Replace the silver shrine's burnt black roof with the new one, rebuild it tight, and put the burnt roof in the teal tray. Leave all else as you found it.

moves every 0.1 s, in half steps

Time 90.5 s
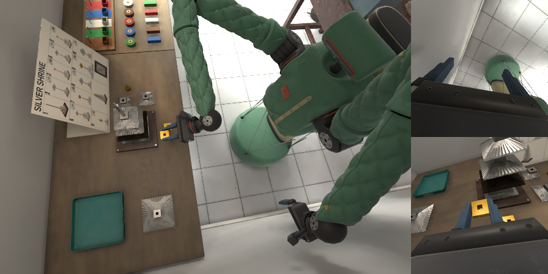C572 R469694314413546485483500599035e489627439 L596691233500600500462500592110e619550323

R518604496e475558464
R512598497e476558470
R507578500e482550476
R504560500e487542482
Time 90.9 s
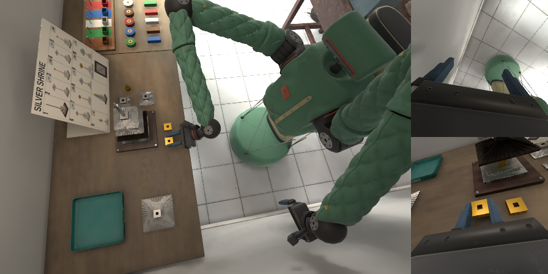C572 R471714314413546485483499599035e485637433 L596691233500600500462500592110e619549323

R503536501e491528489
R503516501e494516494
hold
hold
hold
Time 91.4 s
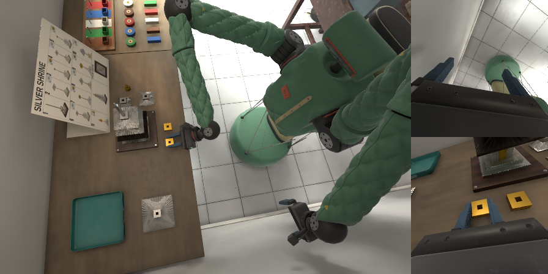C572 R471717314413546485483500599035e484640431 L596691233500600500462500592110e619549323

R500498500500500500519
hold
hold
hold
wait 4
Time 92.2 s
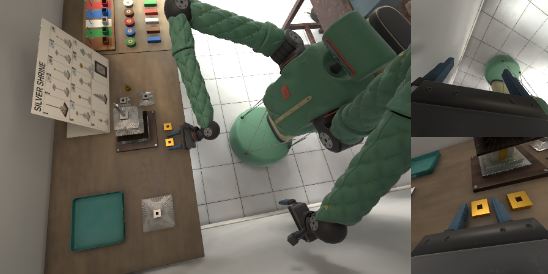C572 R471717314413546485483500599054e484641431 L596691233500600500462500592110e619549323

R506486501
R511470503
R509446504e507474512
R503422508e512464523
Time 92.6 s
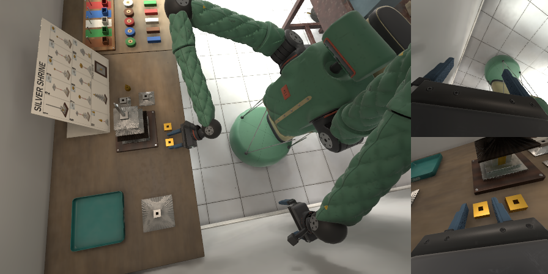C572 R472712314413546485483500599054e485637433 L596691233500600500462500592110e619549323

R490406511e515458535
R476402515e518458540
R464402518e520458547
R456402520
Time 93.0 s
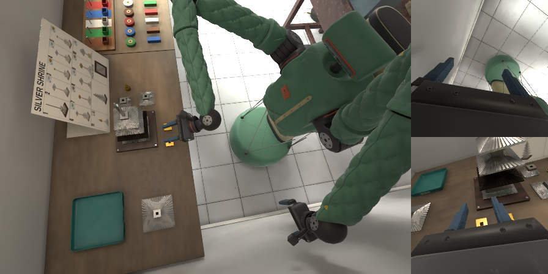C572 R468692317413546485483500599054e489627442 L596691233500600500462500592110e619550323

R450406522
R445414525e515480547
R439418527500500500500e516480544
R434424527e514488541
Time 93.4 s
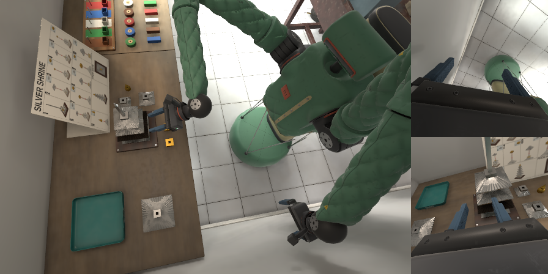C572 R456674322413547485483500599054e494621453 L596691233500600500462500592110e619549323

R425434528e509500537
R420456527e501510528
R425486519e495518515
R439518508e488526500
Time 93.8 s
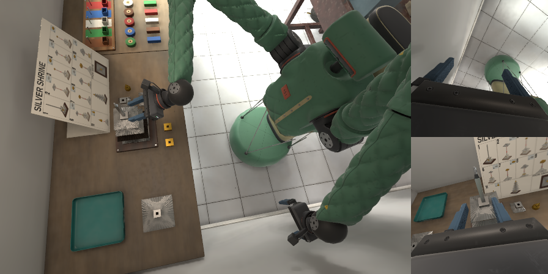C572 R439665327413547485483500599054e495621460 L596691233500600500462500592110e619549323

R455534500e485530491
R470534497
R485526498
R494510499
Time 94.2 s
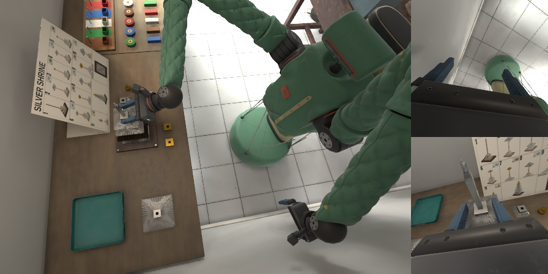C572 R431672327413547485483500599054e493626460 L596691233500600500462500592110e619549323

hold
hold
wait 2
R502496499500500500460
R503496498500500500460
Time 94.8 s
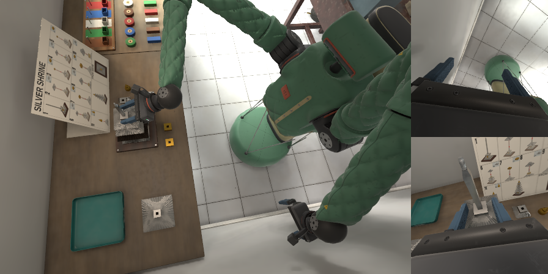C572 R431673327413547485483500599054e493626459 L596691233500600500462500592110e619549323

R504496500500500500460
R504498500500500500465
hold
hold
R502494499
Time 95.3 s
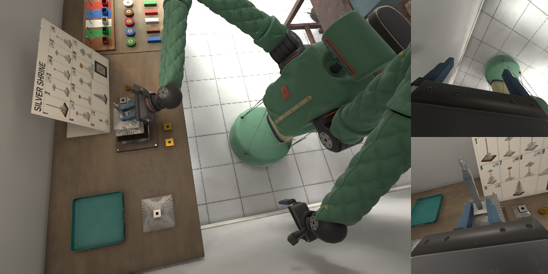C572 R431673327413547485483500599029e493626459 L596691233500600500462500592110e619549323

R502476499
R502452499
R504422500e511470495
R504400500e517460494
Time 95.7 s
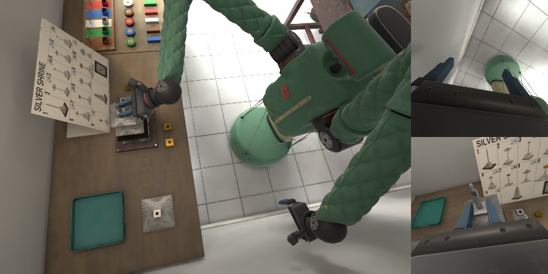C572 R431661327413547485483500599029e494623460 L596691233500600500462500592110e619549323

R503386498e519458493
R502386499e516464492
R503386498e517464489
R503390493e515466483
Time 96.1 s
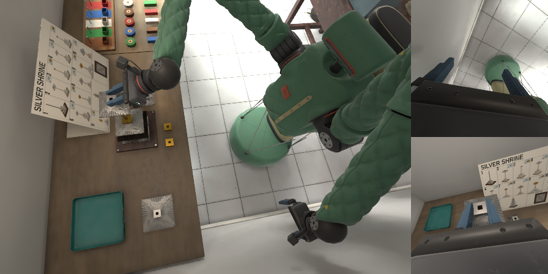C572 R431638327413547485483500599029e499613460 L596691233500600500462500592110e619549323

R501404478e509470466
R502430461
R512478443
R526520432
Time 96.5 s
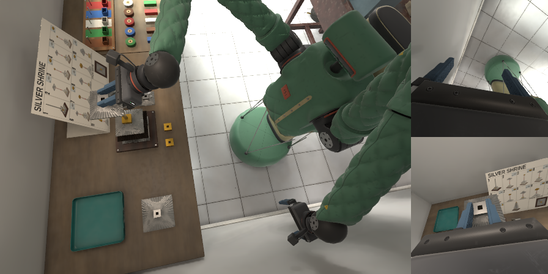C572 R432628318413547485483500599029e501608452 L596691233500600500462500592110e619549323

R538554432e485508434
R546570441e485512439
R553580448e483520442
R554584454e480526446
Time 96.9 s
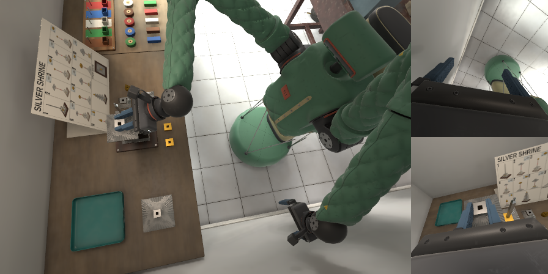C572 R441644306413547485483500599029e498609441 L596691233500600500462500592110e619549323

R553584460e482528448
R556588461e480530446
R554588466e482532448
R555588471e482534448
